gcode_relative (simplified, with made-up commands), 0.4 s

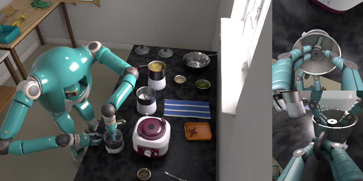R 450 -72 49, 38 83 -42, 91 -42 -1, 0, tips 0 8 141, 12 -6 143, -12 -6 144. L 515 -41 82, 0 0 -100, 81 -58 0, 31, tips 0 25 146, 12 -23 146, -12 -24 147. Base. Camera 1244 -508 1244, -53 49 -69, 72 69 -6

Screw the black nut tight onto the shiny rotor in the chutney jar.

T2 G91 G1 X-0.2 Y1.8 Z0.3 A0.4 B-0.1 C45.8 S31.4
